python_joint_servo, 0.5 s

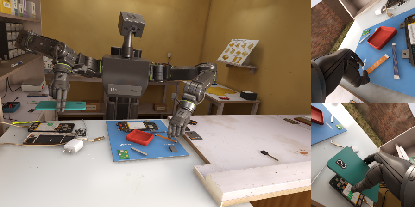R joints 135 58 -124 117 80 -62 50, 518 -238 103, 2 -8 -100, 99 14 1, 72, tips 13 -3 105, 19 82 105, 5 82 105, -9 36 47, -19 35 43. L joints 110 46 -115 88 107 -43 -2, 602 178 25, -3 -3 -100, -78 63 0, 7, tips 14 -25 91, 15 -53 92, 6 -36 62, -9 -34 56, -18 -32 50. Torso joints 667. Base. Camera 1260 -37 375, -93 19 -31, 16 98 12
right.servo_j([2.349, 1.015, -2.166, 2.034, 1.404, -1.082, 0.876])
right.gripper.move(0.072)
right.move_thumb(0.013, -0.003, 0.105)
right.move_index(0.019, 0.082, 0.105)
right.move_middle(0.005, 0.082, 0.105)
right.move_ring(-0.009, 0.036, 0.047)
right.move_little(-0.019, 0.035, 0.043)
left.servo_j([1.913, 0.800, -1.999, 1.543, 1.873, -0.758, -0.028])
left.gripper.move(0.007)
left.move_thumb(0.014, -0.025, 0.091)
left.move_index(0.015, -0.053, 0.092)
left.move_middle(0.006, -0.036, 0.062)
left.move_ring(-0.009, -0.034, 0.056)
left.move_little(-0.018, -0.032, 0.050)
torso.move(0.667)
base.move(0.000, 0.000, 0.000)

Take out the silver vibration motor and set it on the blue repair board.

right.servo_j([2.348, 1.015, -2.166, 2.035, 1.403, -1.081, 0.876])
right.gripper.move(0.057)
right.move_thumb(0.015, 0.033, 0.103)
right.move_index(0.018, 0.064, 0.106)
right.move_middle(0.005, 0.066, 0.105)
right.move_ring(-0.009, 0.036, 0.046)
right.move_little(-0.018, 0.035, 0.043)
left.servo_j([1.892, 0.678, -1.891, 1.649, 1.960, -0.801, -0.213])
left.gripper.move(0.004)
left.move_thumb(0.015, -0.028, 0.090)
left.move_index(0.015, -0.049, 0.090)
left.move_middle(0.005, -0.036, 0.062)
left.move_ring(-0.008, -0.034, 0.055)
left.move_little(-0.018, -0.033, 0.050)
